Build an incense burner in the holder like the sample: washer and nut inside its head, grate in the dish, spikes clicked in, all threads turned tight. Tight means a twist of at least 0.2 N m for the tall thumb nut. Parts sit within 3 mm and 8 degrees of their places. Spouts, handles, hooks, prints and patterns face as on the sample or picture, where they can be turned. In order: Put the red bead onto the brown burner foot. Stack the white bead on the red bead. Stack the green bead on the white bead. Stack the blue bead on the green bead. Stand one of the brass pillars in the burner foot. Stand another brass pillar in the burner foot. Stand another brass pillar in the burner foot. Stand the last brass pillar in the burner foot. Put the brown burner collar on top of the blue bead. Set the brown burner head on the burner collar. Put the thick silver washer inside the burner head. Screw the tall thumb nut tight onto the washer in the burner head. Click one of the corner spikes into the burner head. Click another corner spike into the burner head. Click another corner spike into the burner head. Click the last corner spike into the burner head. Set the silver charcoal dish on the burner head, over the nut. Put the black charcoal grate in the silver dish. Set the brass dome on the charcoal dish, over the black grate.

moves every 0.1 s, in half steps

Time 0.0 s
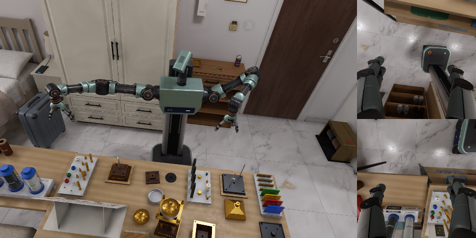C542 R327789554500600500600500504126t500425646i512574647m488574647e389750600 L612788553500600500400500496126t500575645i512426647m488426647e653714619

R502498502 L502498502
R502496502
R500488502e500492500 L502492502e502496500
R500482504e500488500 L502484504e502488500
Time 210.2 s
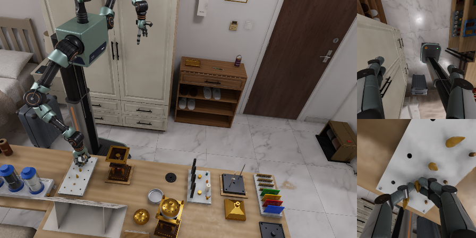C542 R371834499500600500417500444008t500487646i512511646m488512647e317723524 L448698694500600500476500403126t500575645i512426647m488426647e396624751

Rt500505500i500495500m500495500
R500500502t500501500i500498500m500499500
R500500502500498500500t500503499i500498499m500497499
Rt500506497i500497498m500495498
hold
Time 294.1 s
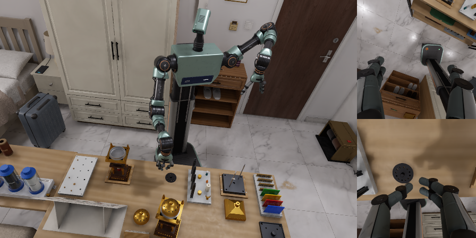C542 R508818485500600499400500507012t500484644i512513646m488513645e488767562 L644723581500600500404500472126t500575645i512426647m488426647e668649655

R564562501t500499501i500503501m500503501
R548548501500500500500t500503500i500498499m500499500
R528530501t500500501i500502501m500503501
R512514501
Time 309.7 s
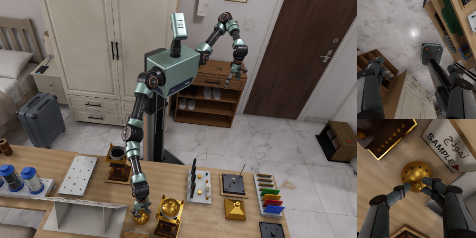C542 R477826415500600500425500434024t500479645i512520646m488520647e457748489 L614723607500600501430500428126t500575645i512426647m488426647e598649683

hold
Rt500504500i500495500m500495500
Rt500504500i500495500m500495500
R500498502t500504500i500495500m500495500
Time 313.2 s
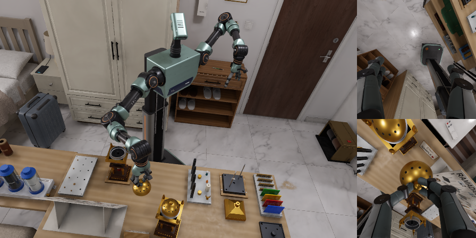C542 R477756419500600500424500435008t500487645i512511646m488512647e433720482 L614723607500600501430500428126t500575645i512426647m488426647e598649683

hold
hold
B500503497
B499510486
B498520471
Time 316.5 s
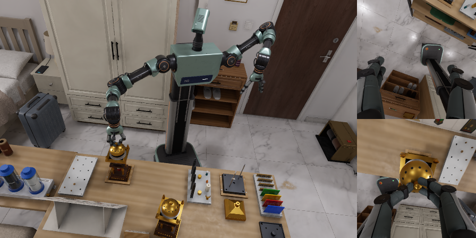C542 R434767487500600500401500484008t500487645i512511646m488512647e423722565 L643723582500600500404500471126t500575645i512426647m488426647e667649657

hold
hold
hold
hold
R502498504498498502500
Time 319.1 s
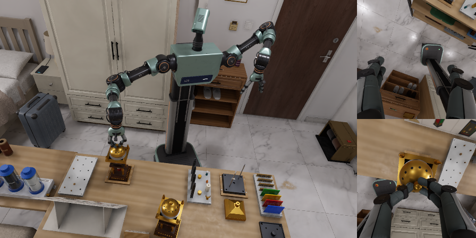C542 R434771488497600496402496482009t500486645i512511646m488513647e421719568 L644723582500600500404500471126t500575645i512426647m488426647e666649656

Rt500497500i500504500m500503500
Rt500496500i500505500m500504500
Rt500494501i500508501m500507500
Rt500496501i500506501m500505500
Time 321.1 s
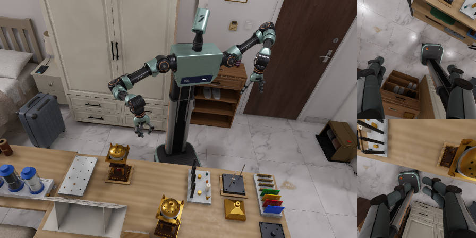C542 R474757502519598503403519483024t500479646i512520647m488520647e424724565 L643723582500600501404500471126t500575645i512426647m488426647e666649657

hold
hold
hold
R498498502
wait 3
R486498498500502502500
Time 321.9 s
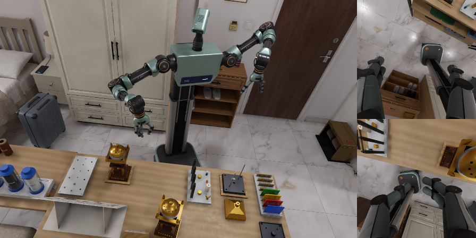C542 R474757501519598503403519483024t500479646i512520647m488520647e424724565 L643723582500600500404500471126t500575645i512426647m488426647e667649657

R471498493498502504500
R452502487496500504500
R435506481496500504500
R421506475497502506500
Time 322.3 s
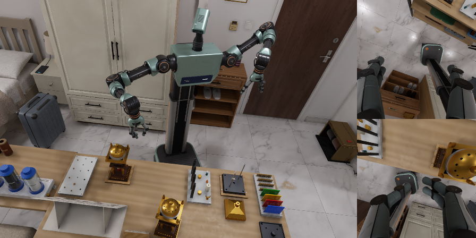C542 R464758498516599502403516483024t500479646i512520647m488520647e420716567 L644723582500600501404500471126t500575645i512426647m488426647e667649657

R414506472495502509500
R412506472493502511500
R416506473491502513500
R425512476493502513500
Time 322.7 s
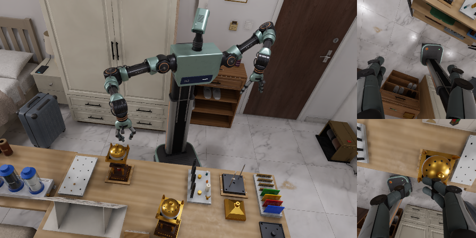C542 R445760491509600497402508484024t500479646i512520647m488520647e417706569 L643723582500600500404500471126t500575645i512426647m488426647e667649657

R434520483495502511500
R452522489495502509500
R469516495497502506500
R486508500
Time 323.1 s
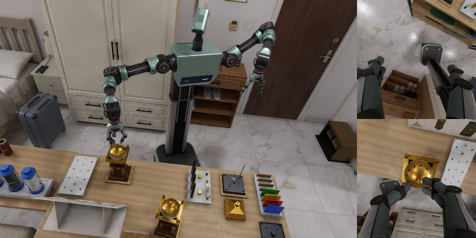C542 R434764488503600495401502485024t500479646i512520647m488520647e417706570 L643723582500600500404500471126t500575645i512426647m488426647e667649657

R498500502498500502500
hold
hold
hold
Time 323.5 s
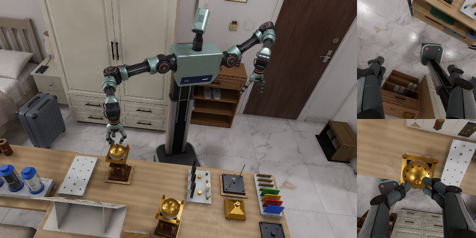C542 R434764488502600494401501485024t500479646i512520647m488520647e417706570 L643723582500600500404500471126t500575645i512426647m488426647e666649657

hold
hold
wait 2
R502510504
R502522504
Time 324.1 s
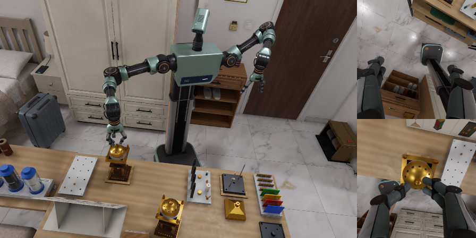C542 R434766488502600494401501485024t500479646i512520647m488520647e417707570 L643723582500600500404500471126t500575645i512426647m488426647e666649657

R500528504
R500524504
R500512504
hold
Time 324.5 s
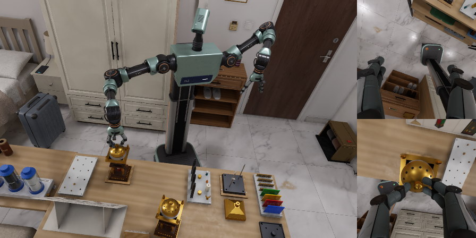C542 R434770488502600494401501485024t500479646i512520647m488520647e418711570 L643723582500600501404500471126t500575645i512426647m488426647e666649657

hold
R500500502t500505500i500495500m500495500
hold
Rt500505500i500494500m500494500
Rt500505500i500494500m500494500
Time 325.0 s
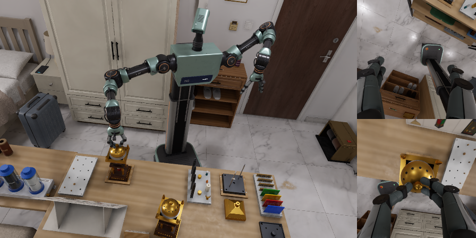C542 R434771488502600494401501485015t500484646i512515647m488516647e418712570 L643723582500600500404500471126t500575645i512426647m488426647e666649657

R500498504t500505500i500494500m500494500
Rt500505500i500494500m500499500
Rt500502499i500498499m500497499
Rt500506497i500496498m500494497
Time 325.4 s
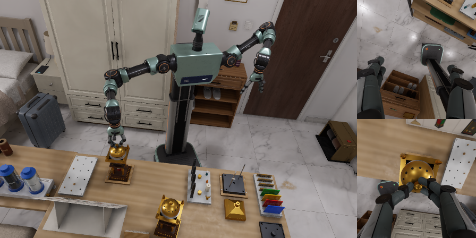C542 R434771488502600494401501485010t500486646i512512647m488514648e418712570 L643723582500600500404500471126t500575645i512426647m488426647e666649657

Rt500508496i500494497m500491497
Rm500492497
R500494502t500508497m500492497
R500490502
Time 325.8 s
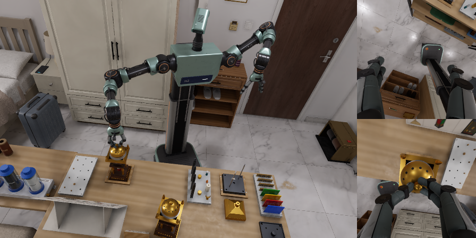C542 R434770488502600494401501485008t500487645i512511647m488513647e418712570 L643723582500600501404500471126t500575645i512426647m488426647e666649657

R500490502502502500500
R500492504504502502500
R502496502504500502500
R502496502504500502500
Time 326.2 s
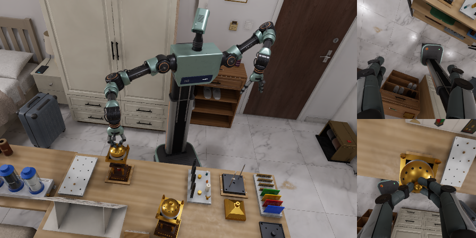C542 R434770488501600497401501486008t500487645i512511647m488513647e420716569 L643723582500600501404500471126t500575645i512426647m488426647e666649657

R500496502
R500496502504500502500
R500494502504500502500
R502494502504500502500t500509496i500493497m500491496
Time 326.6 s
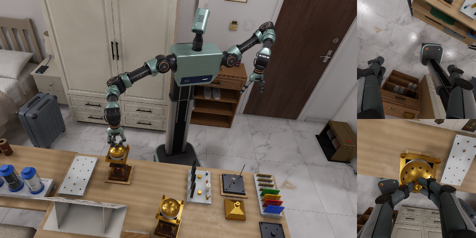C542 R434769488501600500401501486008t500487645i512511647m488513647e423721566 L643723582500600501404500471126t500575645i512426647m488426647e667649657

Rt500510496m500490496
R502496504t500511495i500492497
Ri500493497
Rm500490496
hold
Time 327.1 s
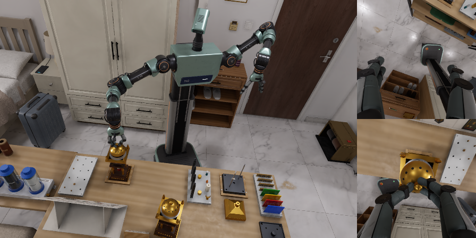C542 R434769488500600500401500486007t500488645i512510646m488513647e423722566 L643723582500600501404500471126t500575645i512426647m488426647e667649657

R500498502
R498498502500500502500
hold
R500500504500500502500
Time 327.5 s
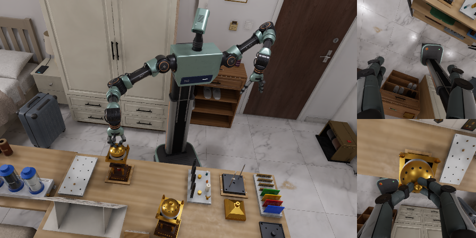C542 R434769487499600501401499486007t500488645i512510646m488513647e424723565 L643723582500600501404500471126t500575645i512426647m488426647e667649657

R500500504
R500500504
hold
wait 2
R500500502
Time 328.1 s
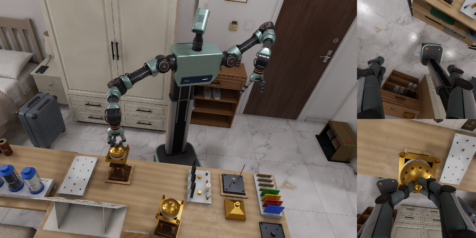C542 R434770488499600501401499486007t500488645i512510646m488513647e424723565 L643723582500600501404500471126t500575645i512426647m488426647e667649657

R500504502
R500506504
R500506504
hold
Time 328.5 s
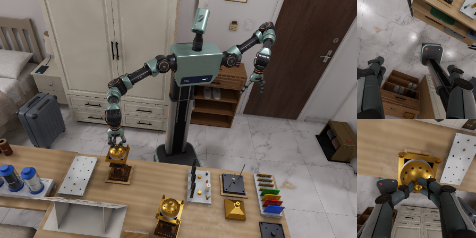C542 R434771488499600501401499486007t500488645i512510646m488513647e424724565 L643723582500600501404500471126t500575645i512426647m488426647e667649657

hold
hold
Rt500505498i500497499m500495498
Rt500499500i500499500m500499500
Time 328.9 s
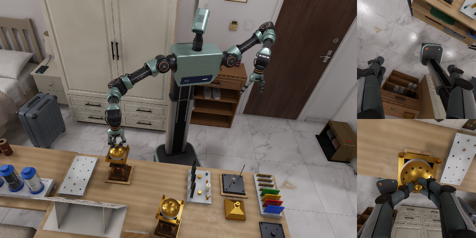C542 R434772488499600501401499486007t500487645i512510646m488513647e424724565 L643723582500600501404500471126t500575645i512426647m488426647e667649657

Rt500499500i500501500m500501500
Rt500498500i500503500m500503500
Rt500497500i500504500m500504500
Rt500494500i500508500m500507500
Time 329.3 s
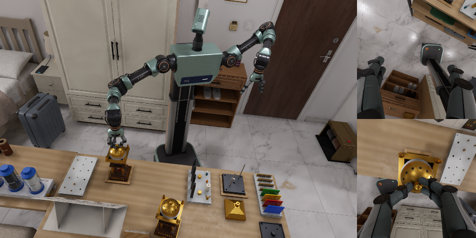C542 R434772488499600501401499486015t500484646i512514646m488517647e424724565 L643723582500600501404500471126t500575645i512426647m488426647e667649657

Ri500508500m500504500
Ri500505500
R500494502
R500480502t500499500
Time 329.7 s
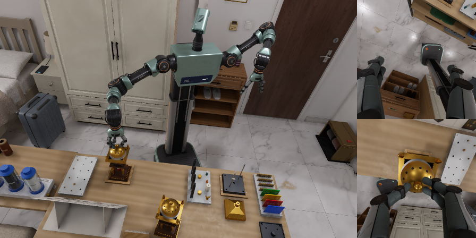C542 R434771488499600501401499486023t500479646i512520646m488520647e424724565 L643723582500600500404500471126t500575645i512426647m488426647e667649657

R502466504
R517458510
R538458516500500498500
R565464523498500496500
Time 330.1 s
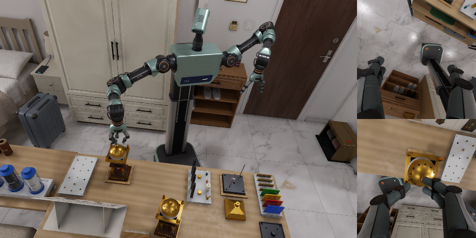C542 R439763489500600500401500486024t500479646i512520646m488520647e423721565 L643723582500600501404500471126t500575645i512426647m488426647e666649657

R586470528495500494500
R600478533495500494500
R602484533497500492500
R600488531497500490500
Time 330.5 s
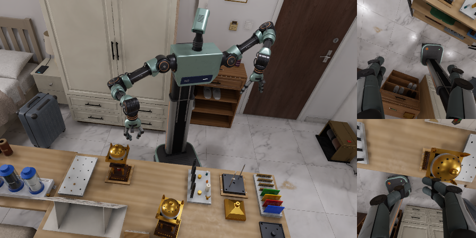C542 R461759495504600497401503486024t500479646i512520646m488520647e423722565 L643723582500600500404500471126t500575645i512426647m488426647e666649657

R592490526495500489500
R569490520495500491500
R546492515497500494500
R521494510498500496500
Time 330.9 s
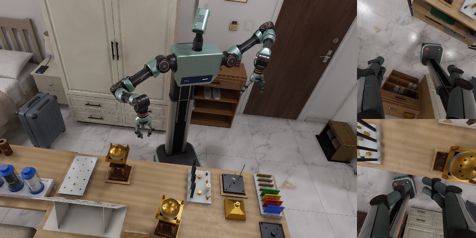C542 R474757499509599494401508486024t500479646i512520646m488520647e428729564 L644723582500600501404500471126t500575645i512426647m488426647e666649657

hold
hold
hold
hold
hold
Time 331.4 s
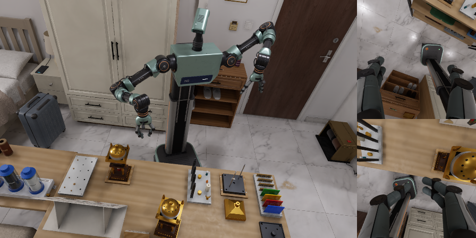C542 R474757499510599493401509486024t500479646i512520646m488520647e427728564 L643723582500600500404500471126t500575645i512426647m488426647e667649657

hold
R500500502
hold
hold
hold
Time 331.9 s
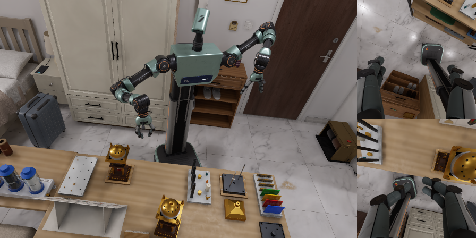C542 R474757499510599493401509486024t500479646i512520646m488520647e427729564 L643723582500600501404500471126t500575645i512426647m488426647e667649657

hold
hold
hold
hold
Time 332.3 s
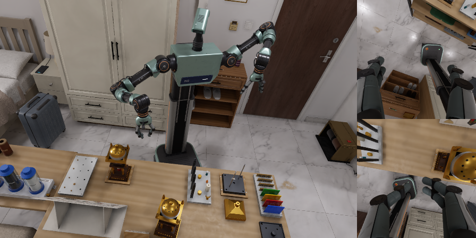C542 R474757499510599493401509486024t500479646i512520646m488520647e427729564 L643723582500600500404500471126t500575645i512426647m488426647e667649657

hold
hold
hold
hold
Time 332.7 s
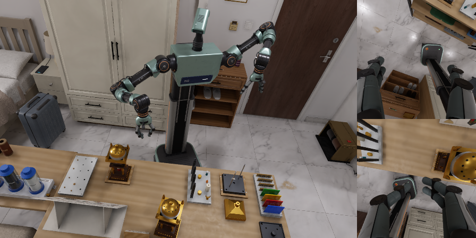C542 R474757499510599493401509486024t500479646i512520646m488520647e427729564 L643723582500600500404500471126t500575645i512426647m488426647e667649657

done
